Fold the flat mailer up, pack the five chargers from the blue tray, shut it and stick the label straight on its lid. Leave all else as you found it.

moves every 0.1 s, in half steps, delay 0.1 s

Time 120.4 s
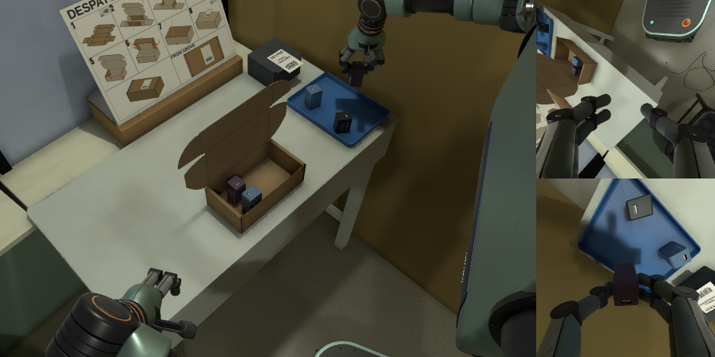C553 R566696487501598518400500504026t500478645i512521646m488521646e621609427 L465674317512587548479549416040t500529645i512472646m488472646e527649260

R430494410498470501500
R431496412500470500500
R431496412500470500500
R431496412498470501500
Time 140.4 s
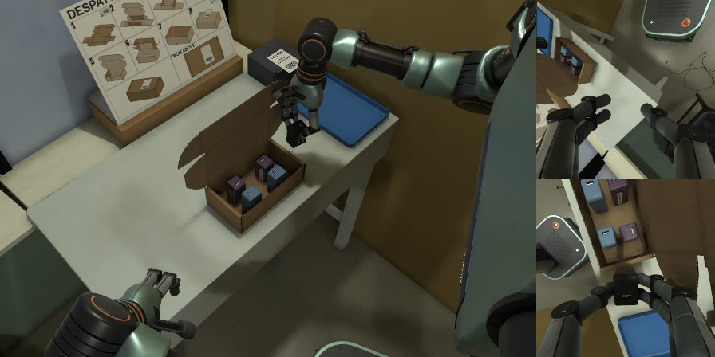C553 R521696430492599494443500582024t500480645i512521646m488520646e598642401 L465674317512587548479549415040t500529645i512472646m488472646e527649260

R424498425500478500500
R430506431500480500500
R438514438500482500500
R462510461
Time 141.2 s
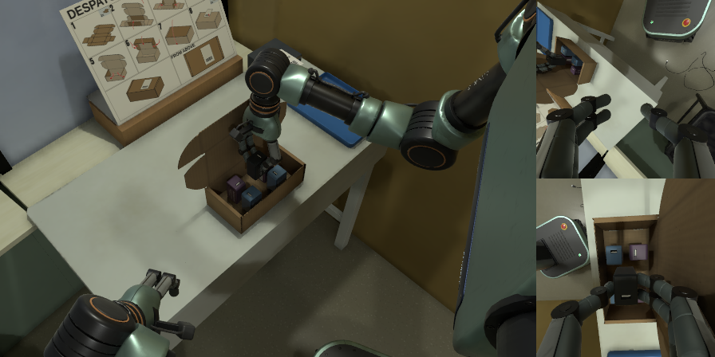C553 R502698412493599493429500570024t500480645i512521646m488520646e579648385 L465674317512587548479549416040t500529645i512472646m488472646e527649260

hold
R501510502
R502524504
R504544503
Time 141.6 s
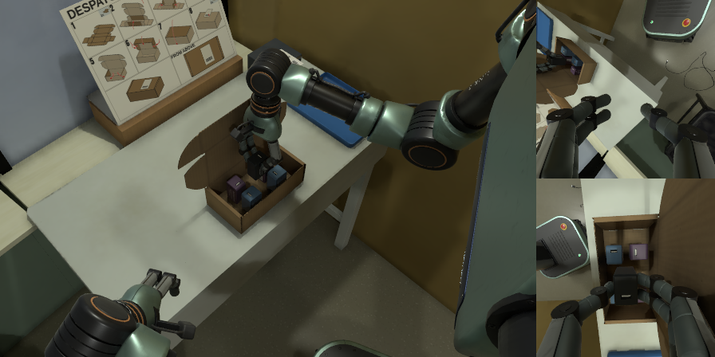C553 R502700412493599492429500570024t500480645i512521646m488520646e579648385 L465674317512587548479549416040t500529645i512472646m488472646e527649260

R502560499
R501568497
R501566497
R502548499
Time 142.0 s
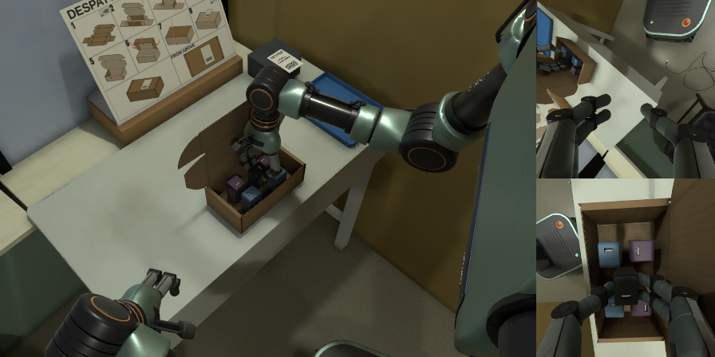C553 R502713412493599492429500570024t500480645i512521646m488520646e578648383 L465674317512587548479549416040t500529645i512472646m488472646e527649260

R502530499t500511496i500491497m500491497
R502512499t500504499i500497499m500497499
Rt500499500i500501500m500501500
Rt500498500i500502500m500502500
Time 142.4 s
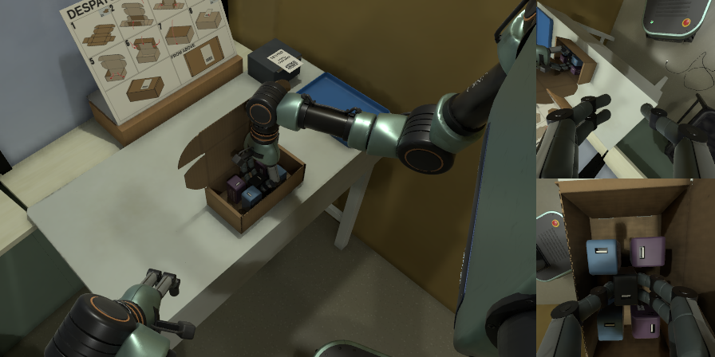C553 R502719413493599492429500570025t500479645i512521646m488521646e577648382 L465674317512587548479549416040t500529645i512472646m488472646e527649260

Rt500497500i500503500m500503500
R502498499i500503500m500503500
hold
Rt500498500i500502500m500502500
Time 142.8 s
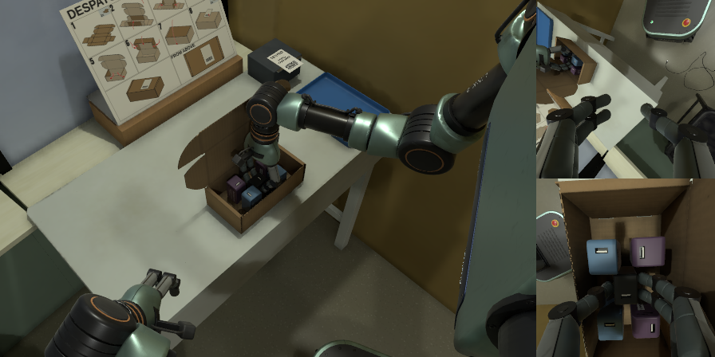C553 R502719413493599493429500570032t500475645i512525647m488525646e578648382 L465674317512587548479549416040t500529645i512472646m488472646e527649260

Rt500498500
Rm500501500
Rt500498500
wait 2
R502470499
R502440499
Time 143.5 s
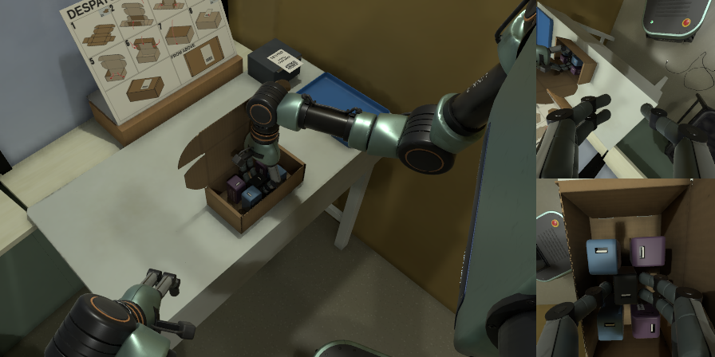C553 R502717412493599492429500570036t500473645i512526647m488525646e578648383 L465674317512587548479549416040t500529645i512472646m488472646e527649260

R504428495
R511436490
R511440487
R512444489
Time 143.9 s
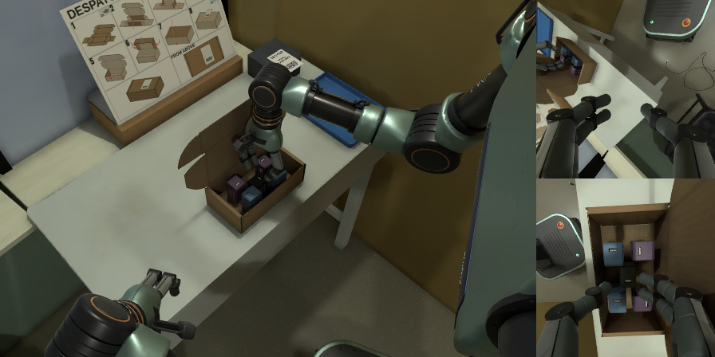C553 R504704411492599493429500570036t500473645i512526647m488525646e581648383 L465674317512587548479549416040t500529645i512472646m488472646e527649260

R508464494
R503484496
hold
hold
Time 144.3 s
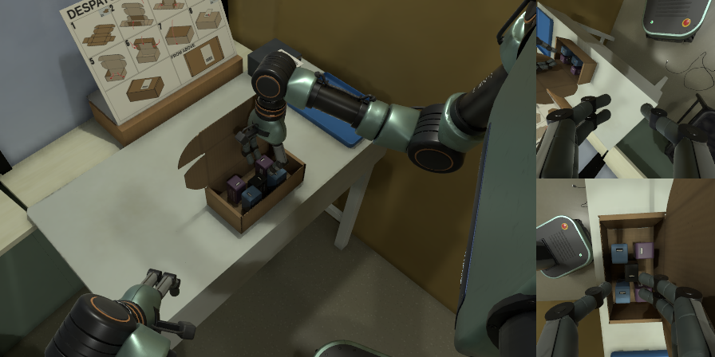C553 R504699410492599493429500570036t500473645i512526647m488525646e582648383 L465674317512587548479549416040t500529645i512472646m488472646e527649260

B500500499
B500496491
B501490477
B501483459
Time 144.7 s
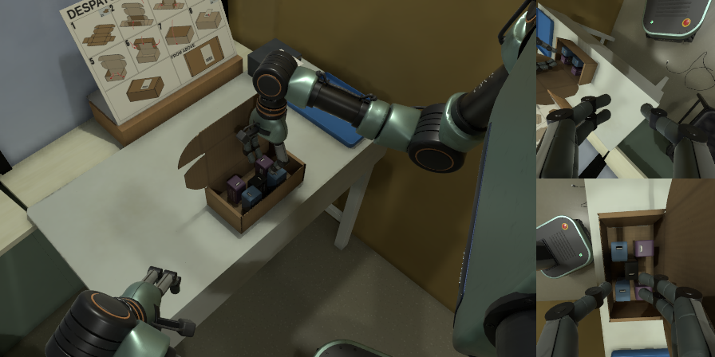C553 R508699413493599493431500572036t500473645i512526647m488525646e585648385 L465674321513587548476549416040t500529645i512472646m488472646e527649263

B501477445
B500472434
B500470429
B500470429
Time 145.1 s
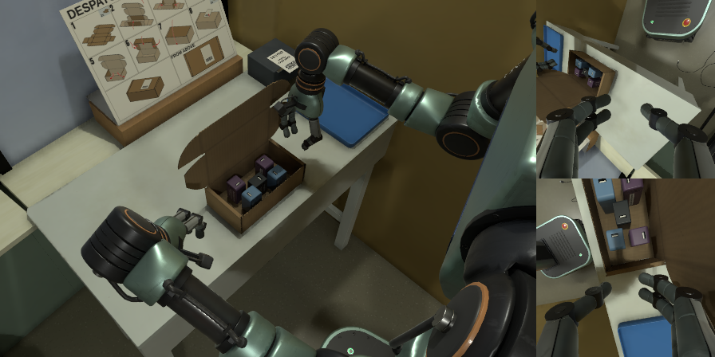C553 R534699436491599494445500583036t500473645i512526647m488525646e604648394 L476675353521587544462549422040t500529645i512472646m488472646e525649285

B500473435
B500476442
B501482455
B501488470
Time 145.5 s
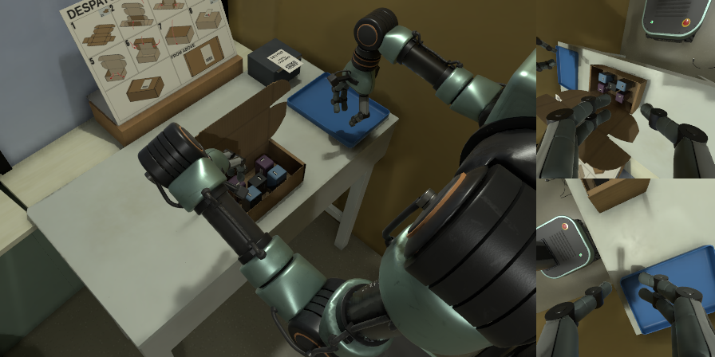C553 R559699451490599495458500591036t500473645i512526647m488525646e620648398 L489674378528587540450549428040t500529645i512472646m488472646e527649300

hold
R497496495
hold
hold
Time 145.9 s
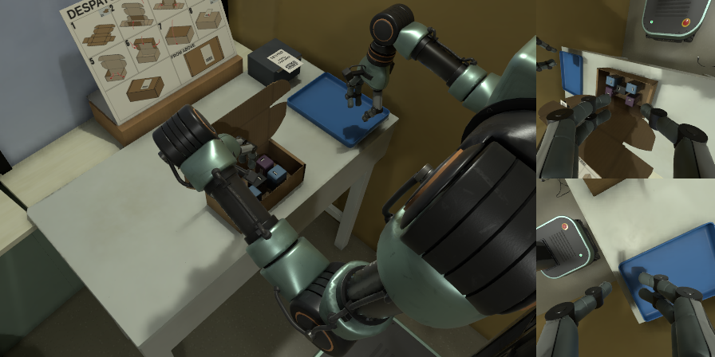C553 R565699453490599496461500592036t500473645i512526647m488525646e626648399 L492674383529587539448549430040t500529645i512472646m488472646e528649306

hold
hold
hold
hold
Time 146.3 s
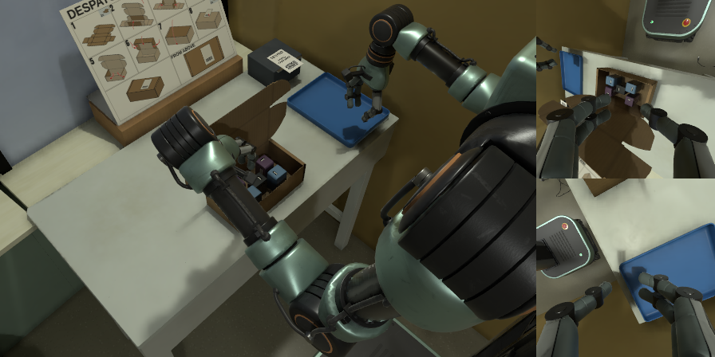C553 R565699454490599496461500592036t500473645i512526647m488525646e626648399 L492674383529587539448549430040t500529645i512472646m488472646e528649306

hold
R501500497 L501500497
R502510499e498510501 L501510497e498510501
R502526499e498528501 L502526499e498528501
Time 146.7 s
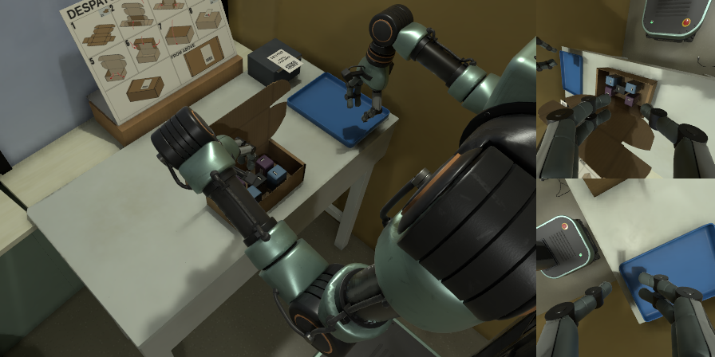C553 R565700454490599496461500592036t500473645i512526647m488525646e626649399 L492675383529587540448549430040t500529645i512472646m488472646e528650306

R501540497e498542501 L502542499e498542501
R499550498e497546499 L502550499e500546500
R499552498e497546499 L501552497e500546500
R502548499e498544501 L501548497e500544500
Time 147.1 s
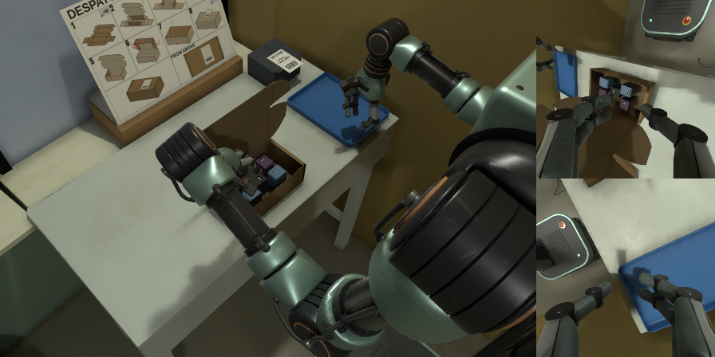C553 R565710454490599496461500592036t500473645i512526647m488525646e626658399 L492686383529587539448549430040t500529645i512472646m488472646e528659306

R502538499e498542501 L501540497e498542501
R502528499e499542503 L501530497e496542505
R501512497e499526503 Le496526505
hold
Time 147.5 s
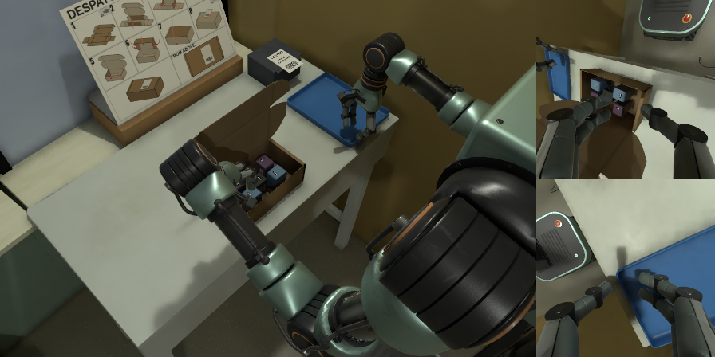C553 R565717454490599496461500592036t500473645i512526647m488525646e626666399 L492692383529587539448549430040t500529645i512472646m488472646e528667306

hold
hold
hold
R480486501496506514500t500499500i500501500m500502500 L490500498500488491500
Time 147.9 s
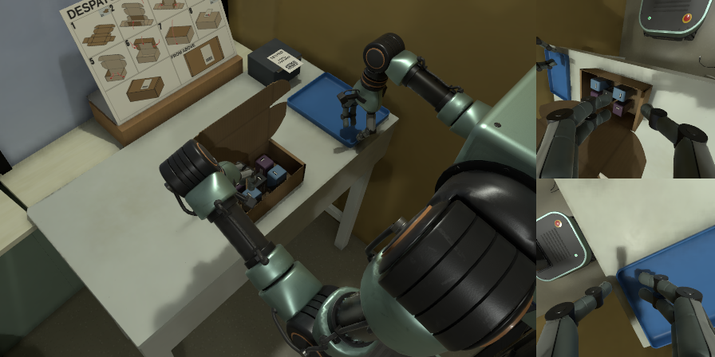C553 R565717454490599496461500592036t500473645i512526647m488525646e626666399 L492692383529587539448549430040t500529645i512472646m488472646e528667306

R458472502489514526500 L481498499497476481500t500496500i500503500m500503500
R447464503486518534500 L476498497497468477500t500501500i500500501m500499500
R447464503486518534500i500501500 L476498497499468476500t500496500i500503500m500503500
R447464503486518534500 L476498497499468476500t500501500i500499500m500499500
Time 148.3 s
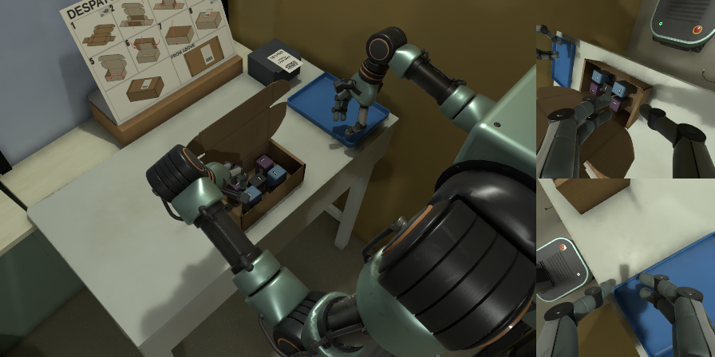C553 R555710454469595490472501596038t500472645i512526647m488527646e628665403 L488692383534583544470554421037t500528645i512473647m488473646e521666302

R449464502486516534500 L476496497498470479500
R449466502488516533500 L478498496498470479500i500499500
R449468502488518533500 L478498496499470476500
R446468501487518536500 L478498496499468476500
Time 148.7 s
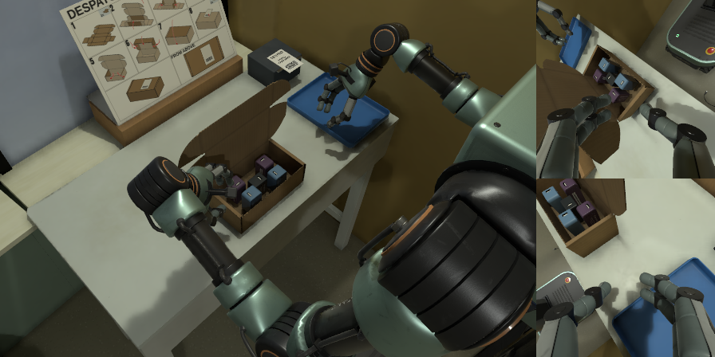C553 R543703455447584487483505598038t500472645i512527647m488527646e629664405 L483691383537578550497555417038t500528645i512473647m488473646e515665298

R449466502487516536500 L476498497498468479500
R451466501488516533500 L478500498498470479500
R448466500488518533500 L478498498497470477500
R442464501489516531500 L478498496497470477500
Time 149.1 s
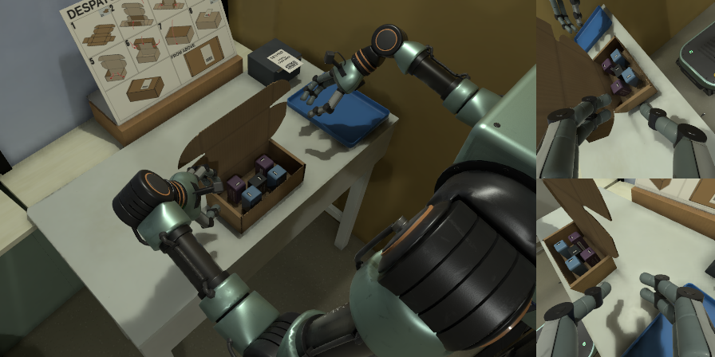C553 R532696455427567488493511599038t500472645i512527647m488527646e629664405 L478691383537573557525551418038t500528645i512473647m488473646e512663294

R439462500491512525500 L476498497500468478500
R458472502494506514500 L476498497500468478500
R486490499498502505500 L478498498497470477500
R502498499 L480496497497470477500
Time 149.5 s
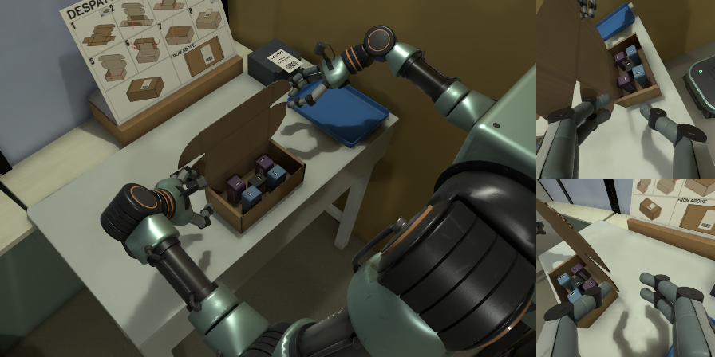C553 R523691456419557489497515599038t500472645i512527647m488527646e625664404 L473691382536568564551543426038t500528645i512473647m488473646e509662290

L481496499498470479500
L478498498498468479500
L478498498500468478500
L478498498500470478500
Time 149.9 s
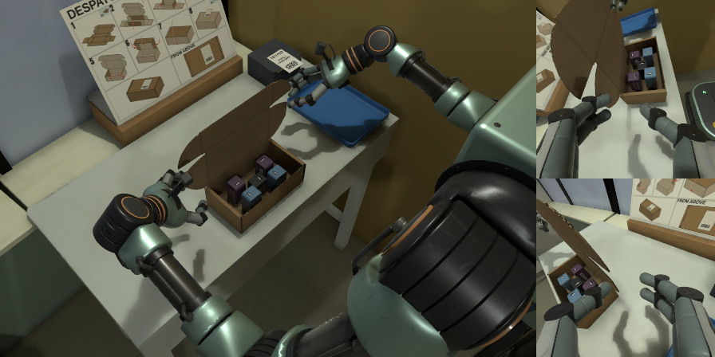C553 R523691456419557489497515599038t500472645i512527647m488527646e625664404 L468691382531564571572532439038t500528645i512473647m488473646e507661287

L478498498497470477500
L478498498497470477500
L481498499497470477500
L479498500498470479500
